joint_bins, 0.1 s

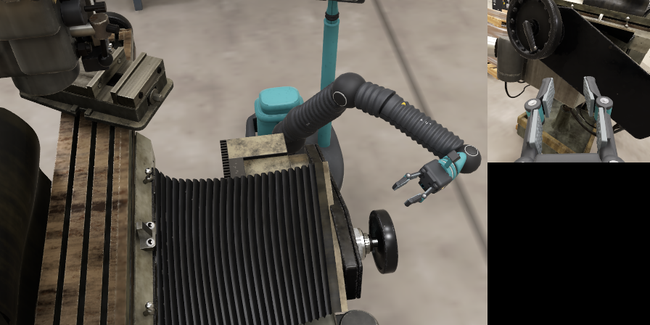R joints -41 28 73 -95 104 -99, 632 205 864, 48 -87 12, -85 -42 31, 39. Torso joints 58. Camera 1580 -246 2106, -67 3 -74, 11 99 -5

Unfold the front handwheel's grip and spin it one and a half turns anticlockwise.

135 143 113 111 127 112 103 128
